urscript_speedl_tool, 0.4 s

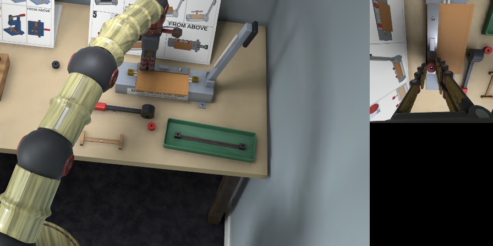R 54 1571 1117, -1 100 0, 1 0 -100, 23. Camera 1665, 10 86 49, 99 -11 0

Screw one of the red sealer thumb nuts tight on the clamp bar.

speedl(in_tool([0.001, 0.000, 0.001, 0.00, 0.01, 2.09]), a=5)
rq_move(225)
